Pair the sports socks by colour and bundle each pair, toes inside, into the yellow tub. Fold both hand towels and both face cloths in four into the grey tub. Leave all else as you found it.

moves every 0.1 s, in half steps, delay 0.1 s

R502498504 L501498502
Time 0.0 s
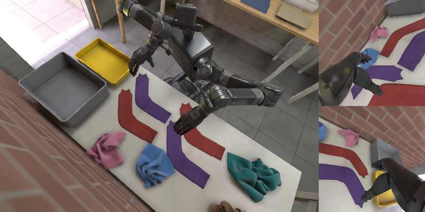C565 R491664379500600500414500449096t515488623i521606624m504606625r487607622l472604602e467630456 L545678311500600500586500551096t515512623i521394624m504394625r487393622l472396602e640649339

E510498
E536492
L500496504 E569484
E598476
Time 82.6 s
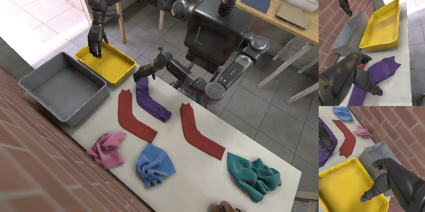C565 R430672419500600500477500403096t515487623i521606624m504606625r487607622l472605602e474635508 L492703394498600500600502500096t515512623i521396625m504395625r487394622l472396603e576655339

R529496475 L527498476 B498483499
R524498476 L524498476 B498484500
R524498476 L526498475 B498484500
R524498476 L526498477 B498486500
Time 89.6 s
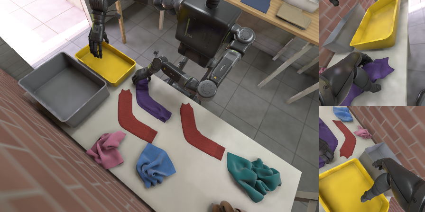C565 R431671419500600500477500403096t515487623i521606624m504606625r487607622l472605602e456642515 L487718399498600500600502505083t515502624i521405626m504404625r487404622l472404607e572663348

Lt500495501i500502500m500503500r500502500l500501501
Lt500492501m500502500r500506500l500505502
Lt500485502i500506501m500504501
Lt500498500i500501500m500501500r500501500l500501500
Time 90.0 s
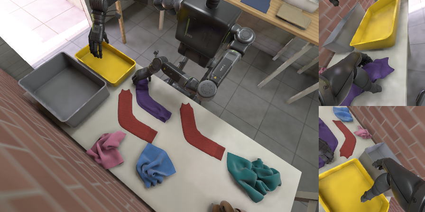C565 R431671419500600500477500403096t515487623i521606624m504606625r487607622l472605602e456642515 L487718399498600500600502505081t515502624i521406625m504406625r487407622l472406607e572664348

Lt500500499i500499500r500497500l500497499
Lt500503499
Lt500501500m500501500r500502500l500501501
Lt500494501i500503500m500503500r500506500l500506502
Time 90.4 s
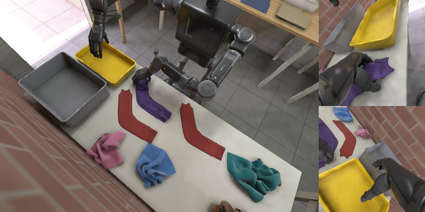C565 R431671419500600500477500403096t515487623i521606624m504606625r487607622l472605602e456642515 L487718399498600500600502505077t515499624i521407626m504407625r487407622l472405607e572663348

Lt501484501i500508500m500505500r500506500
Lt501472499i500514500m500507500
Lt502464494i500518499m500510499r500503500l500502500
Lt501476495m500510499r500506500l500506500
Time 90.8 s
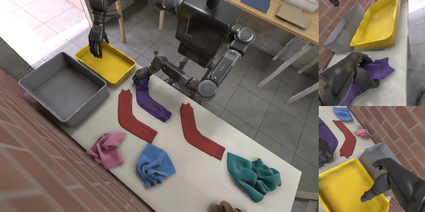C565 R431671419500600500477500403096t515487623i521606624m504606625r487607622l472605602e456642515 L487718399498600500600502505050t515481625i521418626m504414625r487413622l472411609e572663348

Lt501492497i500506499
Lt499511502i500496500m500499500r500501500l500501500
Lt499524504i500489501m500494501r500497500l501499501
Lt499525503i500488500m500493501r500496500l501496500
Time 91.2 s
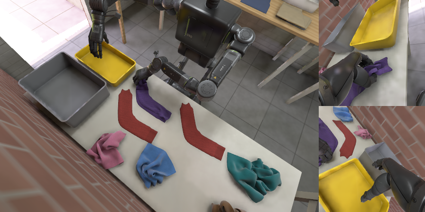C565 R431671419500600500477500403096t515487623i521606624m504606625r487607622l472605602e456642515 L487718399498600500600502505033t516471622i521425625m504420624r487417622l472415609e572663348

Li500491500l500497500
Lt500512500i500496500
Lt500508500i500499500l500499500
hold
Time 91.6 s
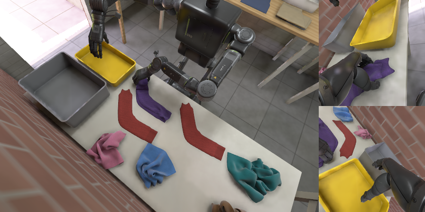C565 R431671419500600500477500403096t515487623i521606624m504606625r487607622l472605602e456642515 L487718399498600500600502505063t515492624i521414625m504414625r487414622l472412609e572663348

Lt500497500i500501500r500504500l500505500
Lt500487500i500504500m500502500r500505500l500506500
Lt501477498i500509500m500505499
Lt502471496i500513499m500507499r500503500
Lt502474495i500514499m500509499r500505500l500504500
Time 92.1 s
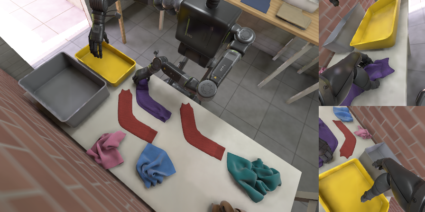C565 R431671419500600500477500403096t515487623i521606624m504606625r487607622l472605602e456642515 L487718399499600500600501505052t515484624i521418625m504417625r487418622l472418609e572663348

Lt500489498m500509500r500508500l500508500
Lt499499500r500508500
Lt499507502i500499500m500502500r500504500l500503500
Lt499515503i500493501m500497501r500497500l500497500
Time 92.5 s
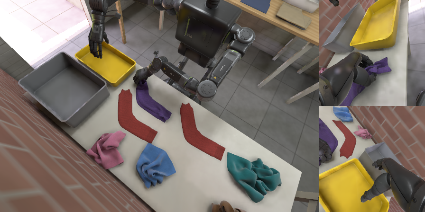C565 R431671419500600500477500403096t515487623i521606624m504606625r487607622l472605602e456642515 L487718399498600500600502505018t516463621i521432624m504427624r487426622l472425609e572663348

Lt499519503i500490501m500494501r500494500l500494500
Lt499516502
Lt500511501
Lt500507501
